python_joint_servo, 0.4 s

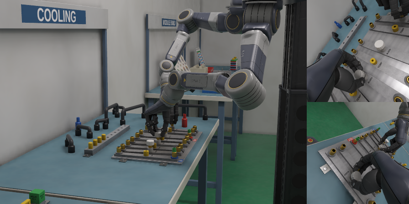R joints 43 88 -136 95 -38 28 87, 366 -130 56, 0 0 -100, -14 99 0, 18, tips 14 31 124, 24 64 125, 6 65 125, -10 40 60, -21 40 53. L joints 64 47 -110 105 34 -51 15, 417 93 57, -1 1 -100, -77 64 1, 18, tips 16 -31 124, 23 -62 125, 5 -65 125, -10 -41 58, -21 -40 53. Torso joints 671. Base. Camera 379 1584 440, 4 -98 -18, -100 -4 0
right.servo_j([0.753, 1.540, -2.375, 1.651, -0.666, 0.492, 1.526])
right.gripper.move(0.018)
right.move_thumb(0.014, 0.031, 0.124)
right.move_index(0.024, 0.064, 0.125)
right.move_middle(0.006, 0.065, 0.125)
right.move_ring(-0.010, 0.040, 0.060)
right.move_little(-0.021, 0.040, 0.053)
left.servo_j([1.113, 0.812, -1.927, 1.839, 0.587, -0.892, 0.264])
left.gripper.move(0.018)
left.move_thumb(0.016, -0.031, 0.124)
left.move_index(0.023, -0.062, 0.125)
left.move_middle(0.005, -0.065, 0.125)
left.move_ring(-0.010, -0.041, 0.058)
left.move_little(-0.021, -0.040, 0.053)
torso.move(0.671)
base.move(0.000, 0.000, 0.000)

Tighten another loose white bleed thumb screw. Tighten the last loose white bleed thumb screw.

right.servo_j([0.739, 1.615, -2.532, 1.840, -0.531, -0.021, 1.821])
right.gripper.move(0.003)
right.move_thumb(0.017, 0.055, 0.115)
right.move_index(0.022, 0.052, 0.121)
right.move_middle(0.005, 0.053, 0.121)
right.move_ring(-0.010, 0.041, 0.057)
right.move_little(-0.021, 0.041, 0.051)
left.servo_j([0.953, 1.093, -1.947, 1.676, 1.318, -0.699, -0.478])
left.gripper.move(0.003)
left.move_thumb(0.018, -0.054, 0.115)
left.move_index(0.022, -0.050, 0.121)
left.move_middle(0.006, -0.054, 0.121)
left.move_ring(-0.011, -0.042, 0.056)
left.move_little(-0.021, -0.040, 0.052)
